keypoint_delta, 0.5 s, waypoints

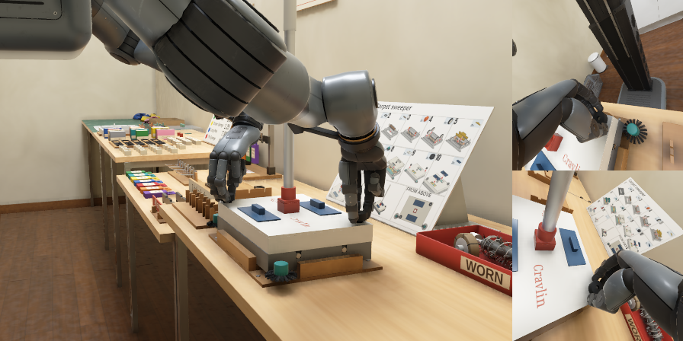R 171 212 868, 1 100 -2, 44 1 90, 25, tips 17 26 123, 25 67 125, 6 68 125, -14 43 56. L -59 211 1025, -1 100 0, 42 0 91, 25, tips 17 -26 124, 25 -66 124, 6 -67 125, -13 -41 57. Base. Camera 1130, 0 16 99, 100 0 0

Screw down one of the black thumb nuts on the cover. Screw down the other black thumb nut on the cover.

R502499498546500492453500513t500495500i501508499m500507499r500499505 L499501498452500509547501492t500506500i501494500m500494500r500501506 B500500500
